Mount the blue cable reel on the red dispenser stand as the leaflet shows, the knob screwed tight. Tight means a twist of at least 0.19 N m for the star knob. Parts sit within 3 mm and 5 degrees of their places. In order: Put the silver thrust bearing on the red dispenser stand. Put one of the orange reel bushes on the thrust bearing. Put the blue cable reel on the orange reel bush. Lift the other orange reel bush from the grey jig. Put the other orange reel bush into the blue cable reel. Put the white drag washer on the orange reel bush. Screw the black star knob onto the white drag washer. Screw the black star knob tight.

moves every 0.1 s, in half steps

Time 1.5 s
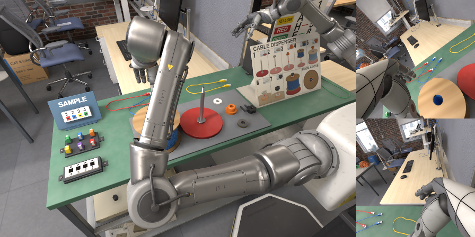C544 R568597489433568470472515595104t509490633i525612635m507613635r489613631e683606472 L474598384500600500537500407104t509510633i525388635m507387635r489387631e482610298

R503498498 L503498498
B498503500
B491511500
B483522500
B475532500
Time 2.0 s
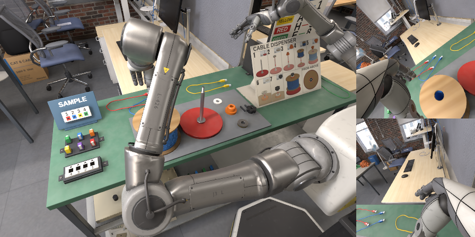C544 R565598483433567470472515595104t509490633i525612635m507613635r489613631e680606467 L471598379500600499537500407104t509510633i525388635m507387635r489387631e479610294

B468540500
B463546500
B461550500
B460550501
B462548501
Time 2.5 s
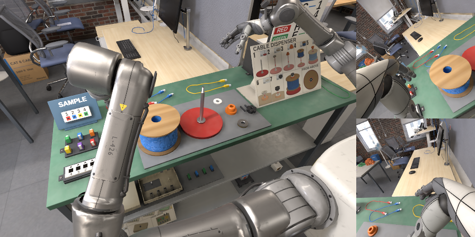C544 R550597457433568470472515595104t509490633i525612635m507613635r489613631e665606441 L456599353500600500537500407104t509510633i525388635m507387635r489387631e464610267

B466544500
B471537500
B478528500
B486517501
hold
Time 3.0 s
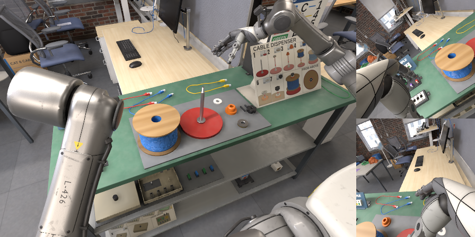C544 R538597437433568470472514595104t509490633i525612635m507613635r489613631e654606422 L445599333500600500537500407104t509510633i525388635m507387635r489387631e453609248

hold
hold
hold
hold
hold
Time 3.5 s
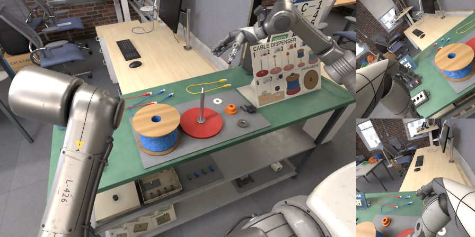C544 R538597438433568470472515595104t509490633i525612635m507613635r489613631e654606421 L445599333500600500537500407104t509510633i525388635m507387635r489387631e453610248

hold
hold
R504496500 L504496500
R502486496e496488500 L503486498e500486500
R502468496e496472500 L502468496e500470500
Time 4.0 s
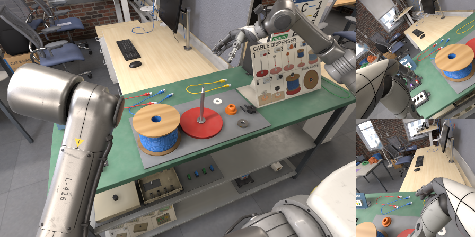C544 R539596438433568470472515595104t509490633i525612635m507613635r489613631e654605421 L445597334500600500537500407104t509510633i525388635m507387635r489387631e453609248

R503452498e496458500 L502452496e500454500
R504446500e494452499 L503444498e501446502
R503450498e494456499 L504448500e501448502
R502458499e496462500 L504458500e500456500
R502458499e496460500 L502458499e500456500
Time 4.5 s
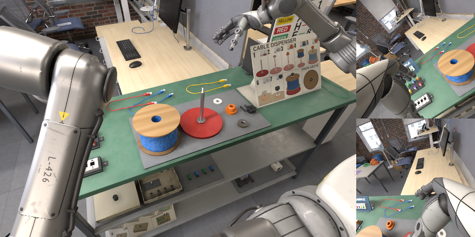C544 R538583438433568470472515595104t509490633i525612635m507613635r489613631e653593421 L445584334500600500537500407104t509510633i525388635m507387635r489387631e453597248

R503464498e498464501 L502462499e499462498
R504476500e501476502 L503476498e499474498
hold
hold
hold
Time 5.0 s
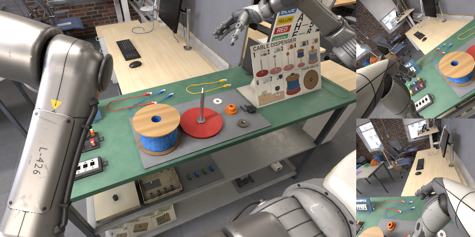C544 R539580438433568470472515595104t509490633i525612635m507613635r489613631e654588422 L445581334500600500537500407104t509510633i525388635m507387635r489387631e453592248

hold
hold
Li499500500m500502500
R503498498 Li497500500m499521498r499511501
Li494500500m498547484r499545493
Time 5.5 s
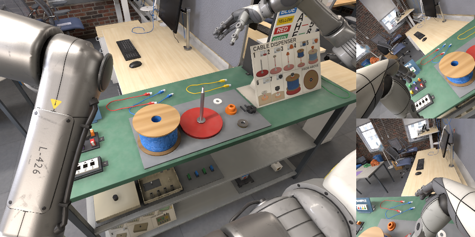C544 R539579438433568470472515595104t509490633i525612635m507613635r489613631e654588421 L445581334500600500537500407100t509510633i523387635m506400635r488393632e453592248

Li493500500m500559458r500563468
Lm501542454r501555443
Li497500500m502518466r502526449
Lm501504486
Lm500502493r500500492
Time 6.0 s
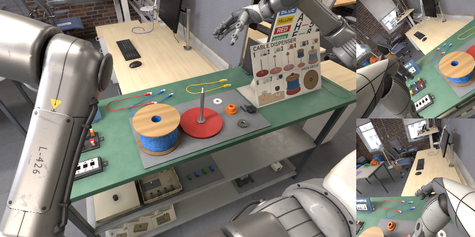C544 R539579438433568470472515595104t509490633i525612635m507613635r489613631e654588421 L445581334500600500537500407073t509510633i516388634m507453585r489457574e453592248

Lm500500495r500499498
Ri499500500m500498500
Ri497500500m499479498r499489501
Ri494500500m498453484r499455493
Ri493500500m500441458r500437468
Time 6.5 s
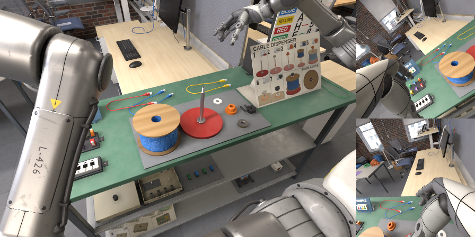C544 R539579438433568470472515595088t509490633i520612635m505577627r487583630e654588421 L445581334500600500537500407074t509510633i516388634m507453580r489456572e453592248

Rm501457454r501445443
Ri497500500m502482466r502474449
Rm501496486
Rm500499493
Rm500500495r500501498
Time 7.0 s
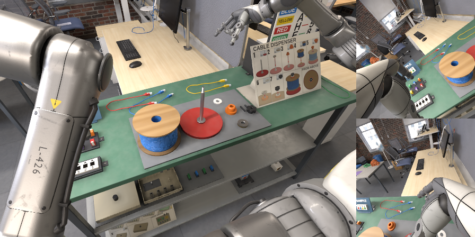C544 R539579438433568470472515595073t509490633i516612634m507547584r489543573e654588421 L445581334500600500537500407074t509510633i516388634m507453580r489456572e453592248

hold
hold
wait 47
R513522490502502499500t500503501i500496501
R523548481502504496500t501506501i500492501
R535578473506508494500t502509501i500490501
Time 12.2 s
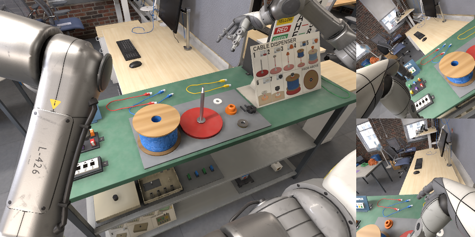C544 R541586436434569472474514596066t509494634i516606635m507547580r489544572e657590422 L445581334500600500537500407074t509510633i516388634m507453580r489456572e453592248

R544596468507510493500t502510500i500490500
R548608463506510491500t502509500i500490500
R549612462505510490500t502509500i500490500
R548614463507510489500t502509500i500495500
R547614462508510490500t501503500i500496500
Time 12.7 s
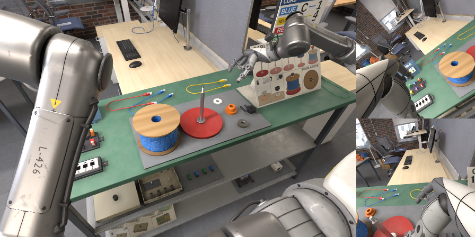C544 R553616427437576484485508598044t512509634i516592636m507547580r489544572e670600420 L445581334500600500537500407074t509510633i516388634m507453580r489456572e453592248

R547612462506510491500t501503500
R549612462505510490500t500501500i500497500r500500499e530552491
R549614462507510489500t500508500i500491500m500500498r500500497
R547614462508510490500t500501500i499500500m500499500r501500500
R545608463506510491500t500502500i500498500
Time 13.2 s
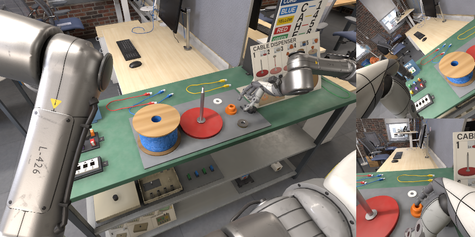C544 R564643418441581493493503600036t512514634i516586636m507547579r489544570e679613417 L445581334500600500537500407074t509510633i516388634m507453580r489456572e453592248

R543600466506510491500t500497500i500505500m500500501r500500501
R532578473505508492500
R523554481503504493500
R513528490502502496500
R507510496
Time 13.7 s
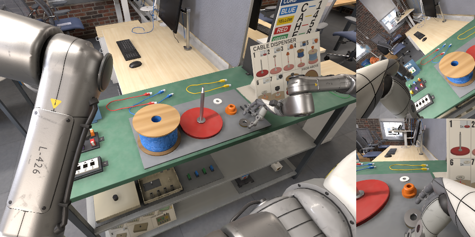C544 R571662412445584500499500600042t512511634i516590636m507547580r489544571e681622415 L445581334500600500537500407074t509510633i516388634m507453580r489456572e453592248

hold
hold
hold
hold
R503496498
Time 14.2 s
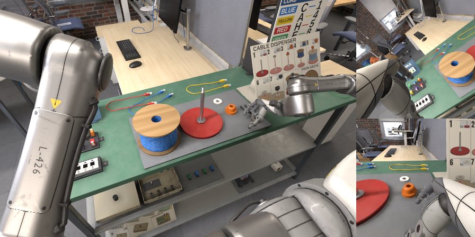C544 R571662412446584500499500600042t512511634i516590636m507547580r489544571e681622415 L445581334500600500537500407074t509510633i516388634m507453580r489456572e453592248

hold
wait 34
R504496500500502500500
R510486501500510500500
R518476503500520500500
R529466505500534500500
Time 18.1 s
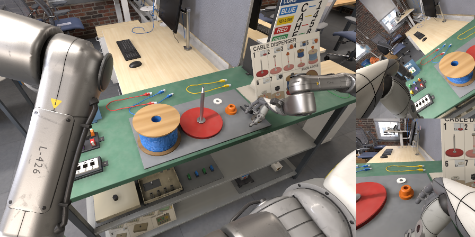C544 R573659413446584504506500600042t512511634i516590636m507547580r489544571e680621415 L445581334500600500537500407074t509510633i516388634m507453580r489456572e453592248

R538466507499546498500e461476517
R541478510499554498500e450456522
R544496510501556497500e444444520
R542514511501554497500e448454516
R537528510501548497500e456472513
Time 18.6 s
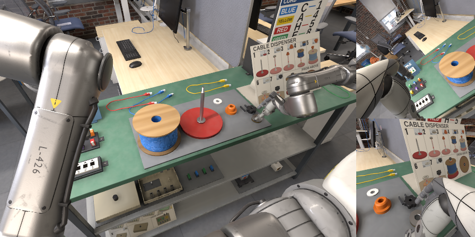C544 R583656416452584526549501587042t512511634i516590636m507547580r489544571e670612420 L445581334500600500537500407074t509510633i516388634m507453580r489456572e453592248

R529532508501536497500e462484507
R522526505501526497500e470488505
hold
hold
hold
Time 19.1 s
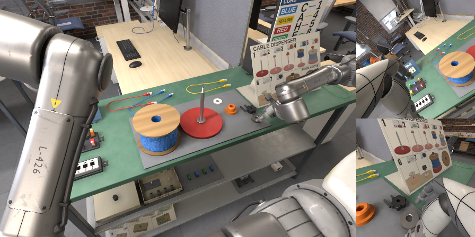C544 R588661418459584535565500576042t512511634i516590636m507547580r489544571e664609421 L445581334500600500537500407074t509510633i516388634m507453580r489456572e453592248

hold
R503500501
hold
hold
R499512503500502500500e491496501
R494528509e489490505
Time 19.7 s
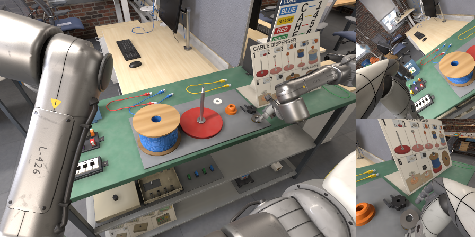C544 R588662418460585535565500576042t512511634i516590636m507547580r489544571e664609421 L445581334500600500537500407074t509510633i516388634m507453580r489456572e453592248

R493534511t501503500i500496500e485488502
R495528508498500501500t501504500e491494501
R499516503i500495500e496496500
R502508499i500495500e497504499
Rt500502500i500495500e498506501
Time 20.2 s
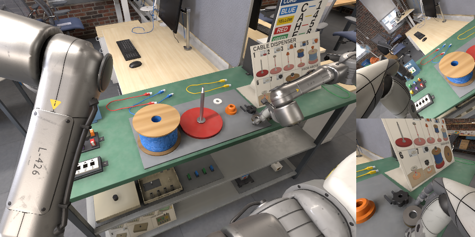C544 R586667420459584535566501575036t513514634i516585636m507547580r489544571e662607421 L445581333500600500537500407074t509510633i516388634m507453580r489456572e453592248

Rt500502500i500495500
Rt500502500i500495500
Rt501503500i500494500
Rt501504500i500499500
hold
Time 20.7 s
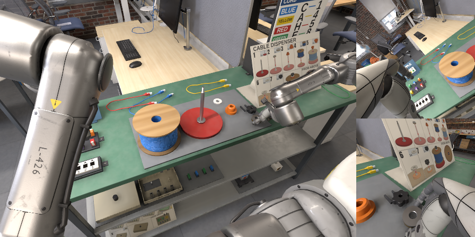C544 R586667420459584534566502575033t513514634i516579636m507547580r489544571e662607421 L445581333500600500537500407074t509510633i516388634m507453580r489456572e453592248

Rt501505500
hold
Rt501505500
hold
hold
Rt501505500
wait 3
Rt500503500i500497499
Rt500508500i500492499m500500498r500500499
Rt501513499i501487498m500500496r500500497
Rt501516498i501486497r500500497
Rt501516498m500500497r500500497
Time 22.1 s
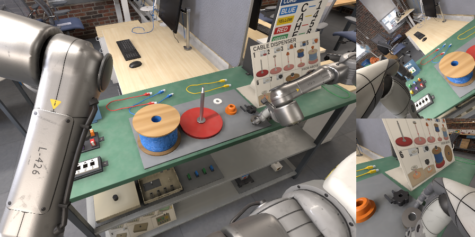C544 R586667420459584534565502576029t513515634i517574635m507547577r489544569e662607421 L445581333500600500537500407074t509510633i516388634m507453580r489456572e453592248

Rt501518498i501489498m500500497r500500497
R504504502t501518498m500500497r500500497
R502486503t501518498m500500497r500500497e484472501
R499462503503500498500t502519498i502488497m500500497r500501497e479432504 Le500500500
R481440500503492498500t501517498m500500497r500501497e471406502
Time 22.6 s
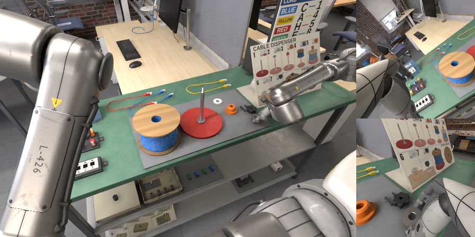C544 R586666421459585534566501575028t513517634i516575635m507547573r489544565e660601422 L445581334500600500537500407074t509510633i516388634m507453580r489456572e453592248

R462432495502484499500t501516497i502485496m500500497r500501497e467400497
R439428493500476500500t501516497m500501497e468412494
R423424494498468501500t501516497r500501498e476430491
R414420497500464500500t501516498
R409418498500462500500t501516498m500501499r500501499
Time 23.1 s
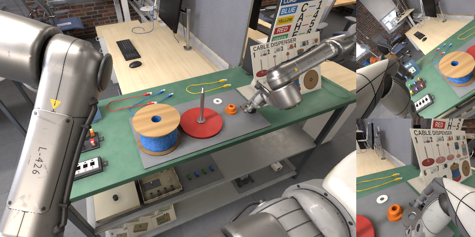C544 R569646420453585525547500588028t513518634i516575635m507548568r489546560e652580420 L445581334500600500537500407074t509510633i516388634m507453580r489456572e453592248

R408416496498462501500t501516498
R410416495499462503500t501516498r500501500
R410414495499462503500t501516498
R410416495499462503500t501516498
R415422496499464503500t501516498
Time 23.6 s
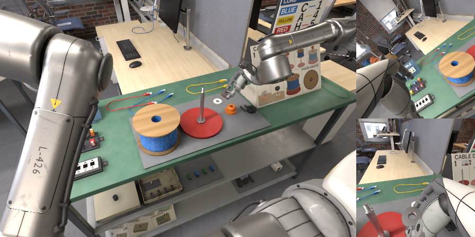C544 R544625418448585507515501599028t513517634i516575635m507549568r489547560e646569417 L445581334500600500537500407074t509510633i516388634m507453580r489456572e453592248

R423430498501468502500t501516498
R442444498500474504500t501516497
R458458498500482504500t501516497
R481476500499490503500t501516497
R494490499t500516498
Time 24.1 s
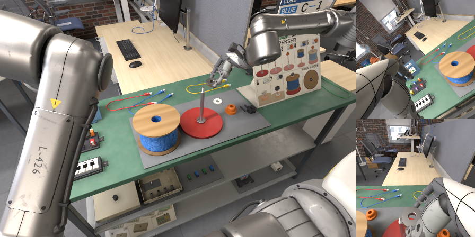C544 R529612418447585497495501600028t513517634i516575635m507549568r489547560e641566416 L445581334500600500537500407074t509510633i516388634m507453580r489456572e453592248

Rt500516498
Rt500516498
R503498498501500502500t500516498
Rt500516498
Rt500516498
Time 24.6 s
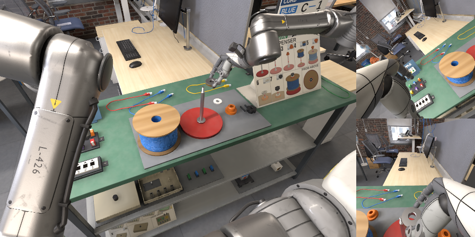C544 R529612418446584497495500600028t513517634i516575635m507549568r489547560e641567416 L445581334500600500537500407074t509510633i516388634m507453580r489456572e453592248

Rt500516497
Rt500516497
R490500499t500516497
R469504500t500516498
R461510501502498499500t500516498
R467518499503498501500t500516498
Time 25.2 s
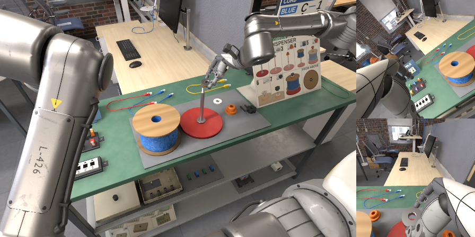C544 R524614418447585497494500600028t513517634i516575635m507549568r489547560e636568416 L445581334500600500537500407074t509510633i516388634m507453580r489456572e453592248

R483526499t500516498
R497534499t500516497 L506496499
R504536500t500516497
R504538500t500516497
R502542499t500516498
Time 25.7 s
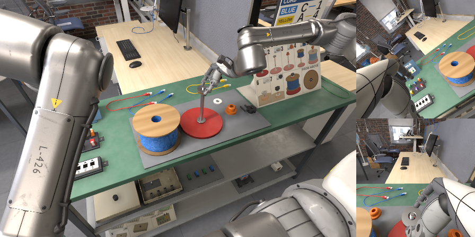C544 R521623418446584497494499600028t513517634i516575635m507549568r489547560e633573417 L445580334500600500537500407074t509510633i516388634m507453580r489456572e453592248

R502550499t500516498
R503566501t500517498
R503586501t500517498
R503600501t500517498i502486497
R502604499t500517497
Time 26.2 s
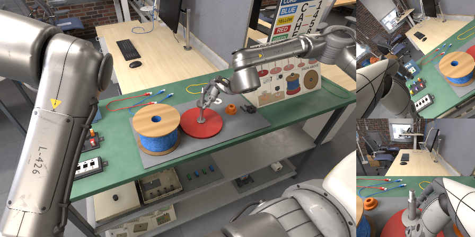C544 R521642418446584497494500600029t513516634i516574635m507549568r489547560e631584419 L445581334500600500537500407074t509510633i516388634m507453580r489456572e453592248

R504594500t500518497
R503576501t500517497
R503554501t500517497
R503536501t500517497
R503520498t500518497
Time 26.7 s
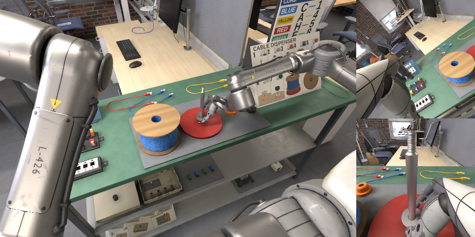C544 R521661418446584497494500600029t513516634i517574635m507549568r489547560e629595419 L445581334500600500537500407074t509510633i516388634m507453580r489456572e453592248

Rt500518498
Rt500517498
Rt500517498
Rt500517497
Rt500517497
Rt500517497
Rt500517497
Rt500509499i501492498
R503502501t500501500i500499500
Rt500499500i500501500
R502502499
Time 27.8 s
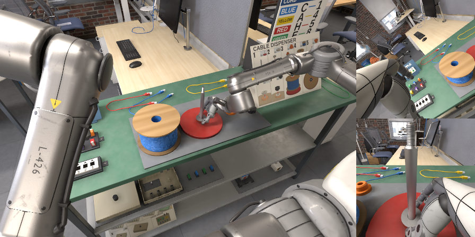C544 R521662418446584497494500600031t513515634i517576636m507549568r489547560e629596419 L445581334500600500537500407074t509510633i516388634m507453580r489456572e453592248

Rt500499500i500501500
Ri500501500
R509486499t499496500i500505500
R522464501t499493500i500511500m500499505r500498505
R534440502t499494500i500512500m500498508r500497507
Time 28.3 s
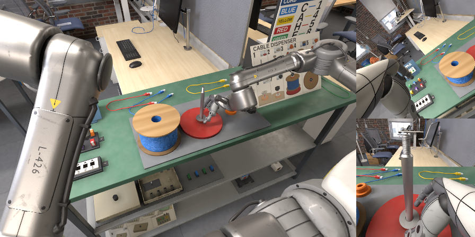C544 R522660418446584497494499600037t512511634i517581636m507549568r489546561e631594420 L445581334500600500537500407074t509510633i516388634m507453580r489456572e453592248

R544424503t500498500m500499509r500497507
R556424510500502500500t501504500i500501500m500500506r500499506
R574434527500506500500t501505500m500500505
R593458543499508503500t501505500r500500503
R603488552498510504500e604486501
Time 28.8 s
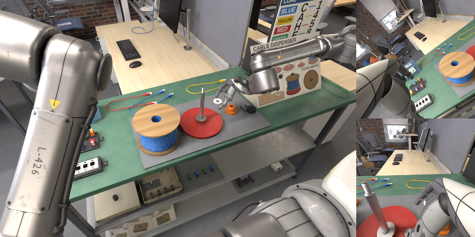C544 R541643425445583500499499600037t512513634i517587636m507547580r489544571e649583421 L445581334500600500537500407074t509510633i516388634m507453580r489456572e453592248

R601524553499510503500t500502500
R591558547499510503500
R574570539499508503500
R556560529501506502500
R536538516
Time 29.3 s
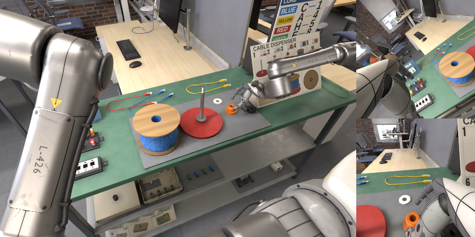C544 R561657435443582504506499600036t513515634i517587636m507547580r489543571e669589420 L445581334500600500537500407074t509510633i516388634m507453580r489456572e453592248

R518516506500502500500
hold
hold
hold
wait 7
R496514500
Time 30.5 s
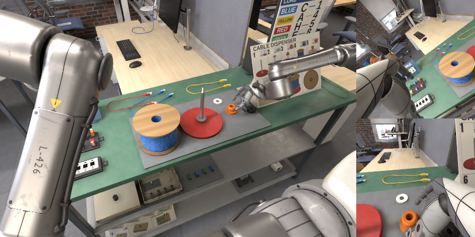C544 R562658436443582504506500600036t513515634i517587636m507547580r489543571e670590420 L445581334500600500537500407074t509510633i516388634m507453580r489456572e453592248

R488526503t500499500i500498500
R488530503t501502500i500495500
R490524499
R497514499t501503500i500495500
R502504499t501503500i500495500
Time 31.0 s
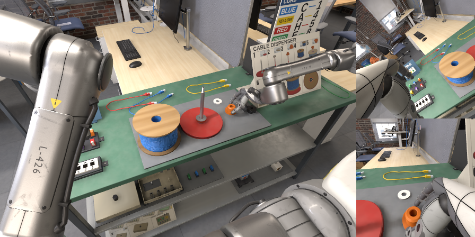C544 R559664437443582504506500600032t513516634i517582636m507547580r489543571e667595421 L445581334500600500537500407074t509510633i516388634m507453580r489456572e453592248

Ri500495500
Rt501503500i500494500
Rt501504500i500494500
Ri500494500
Rt501504500i500499499
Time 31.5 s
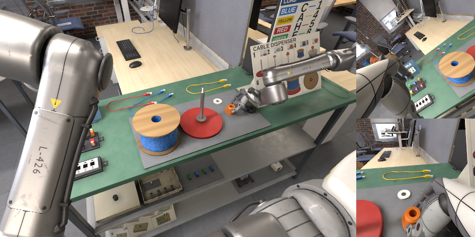C544 R559664437443582504506500600024t514521634i517575636m507547580r489543571e667595421 L445581334500600500537500407074t509510633i516388634m507453580r489456572e453592248

Rt501504500
Ri500494499
Rt500508499i501487498m500500497r500500497
Rt501512497i502482496
R502494499t501513497i502484496m500500496r500500497
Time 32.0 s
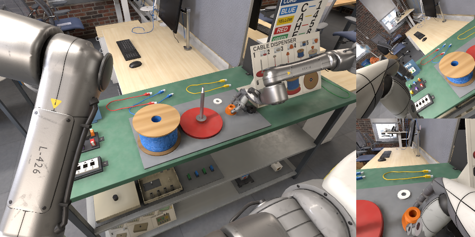C544 R559664437443582504506500600021t514522634i517573635m507547578r489543570e667595421 L445581334500600500537500407074t509510633i516388634m507453580r489456572e453592248

R501470497t501515497i502485496m500500497r500500497
R496442493t501516497m500500497r500500497
R479418482500498500500t501516497m500500497r500500497
R460406470500494500500t501516497m500500497r500501497e466442498
R443396462500492500500t501516497m500500497r500501497
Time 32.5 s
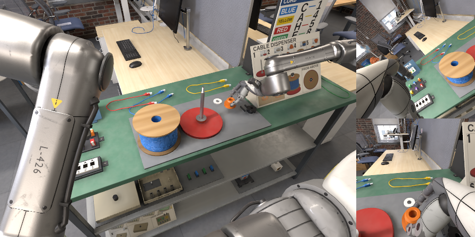C544 R554649433443582503504499600021t514522634i517571635m507547573r489544565e664586420 L445580334500600500537500407074t509510633i516388634m507453580r489456572e453592248

R436390457500492500500t501516497m500500497r500501497
R437390455498492501500t501516497m500500497
R439390455498492501500t501516497m500501497r500501498
R440392457500492500500t501516497
R442398460500492500500t501516497r500502499
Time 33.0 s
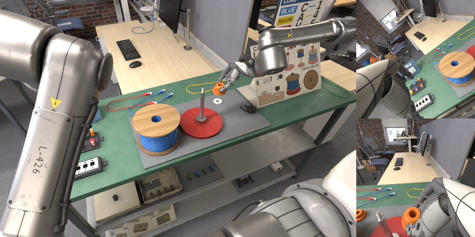C544 R537621423443582499498500600021t514522634i517571635m507548568r489545561e650570418 L445581334500600500537500407074t509510633i516388634m507453580r489456572e453592248

R453418466500494500500t501516497m500501499
R469444477500496500500t501516497
R487468487t501516497
Rt501516497
Rt501516497
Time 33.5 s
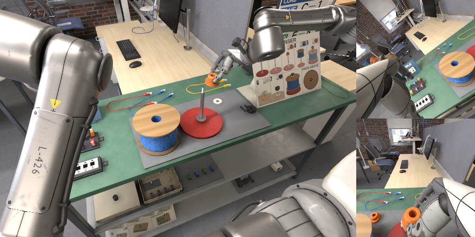C544 R529608417444583497495500600022t514522634i517571635m507549567r489547560e643564415 L445581334500600500537500407074t509510633i516388634m507453580r489456572e453592248

Rt501516497
Rt501516497
R502498499t501516497
Rt501516497
Rt501516497
Rt501516497
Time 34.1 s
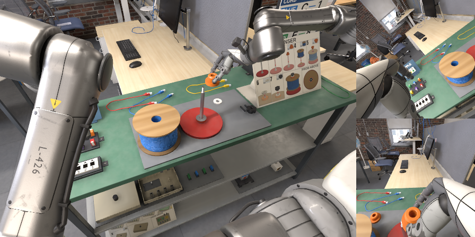C544 R529608417443582497494500600022t514522634i517571635m507549567r489547560e643564415 L445581334500600500537500407074t509510633i516388634m507453580r489456572e453592248

R491502501t501516497
R472506501t501516497
R461512501498498501500t501516497
R461518501t501516497
R477526500t501516497
